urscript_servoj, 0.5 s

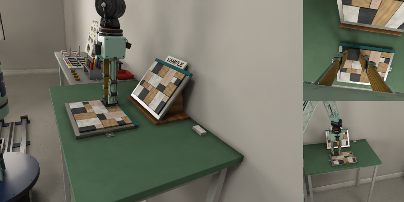R joints 43 42 110 0 29 -43, 561 -501 60, 0 0 -100, 0 -100 0, 50. Torso joints 164. Base. Camera 309 -1283 384, 46 80 -38, 88 -47 8
servoj([0.7573, 0.7254, 1.9123, 0.0044, 0.5070, -0.7590])
rq_move(182)
set_torso([0.164])
set_base([0.000, 0.000, 0.0000])

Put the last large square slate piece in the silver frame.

servoj([0.7564, 0.7409, 1.9143, 0.0015, 0.4900, -0.7556])
rq_move(189)
set_base([0.000, 0.000, 0.0001])
